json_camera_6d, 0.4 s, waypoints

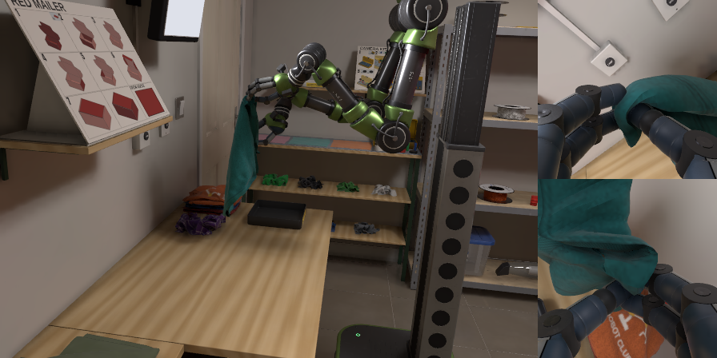R -65 -140 1842, -77 62 -14, -63 -75 19, 0, tips 0 -4 145, 12 7 148, -12 0 145. L -55 -265 1588, -93 28 23, 35 51 78, 0, tips 0 5 146, 12 -9 146, -12 -8 147. Base. Camera 678, 4 -96 -27
{"right": {"position": [-0.065, -0.140, 1.842], "rotation": [-0.015, -0.237, -0.971, -0.634, -0.749, 0.192], "gripper": 0.000, "thumb": [0.000, -0.004, 0.145], "index": [0.012, 0.007, 0.148], "middle": [-0.012, 0.000, 0.145]}, "left": {"position": [-0.055, -0.265, 1.588], "rotation": [-0.102, -0.811, 0.577, 0.351, 0.513, 0.783], "gripper": 0.000, "thumb": [0.000, 0.005, 0.146], "index": [0.012, -0.009, 0.146], "middle": [-0.012, -0.008, 0.147]}, "base": [0.000, 0.000, 0.000]}

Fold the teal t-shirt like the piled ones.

{"right": {"position": [-0.057, -0.185, 1.871], "rotation": [-0.048, -0.072, -0.996, -0.540, -0.837, 0.087], "gripper": 0.000, "thumb": [0.000, 0.019, 0.132], "index": [0.012, -0.015, 0.137], "middle": [-0.012, -0.012, 0.138]}, "left": {"position": [-0.066, -0.252, 1.598], "rotation": [-0.021, -0.677, 0.736, 0.368, 0.679, 0.635], "gripper": 0.000, "thumb": [0.000, -0.018, 0.132], "index": [0.012, 0.006, 0.139], "middle": [-0.012, 0.011, 0.137]}, "base": [0.000, 0.000, 0.000]}
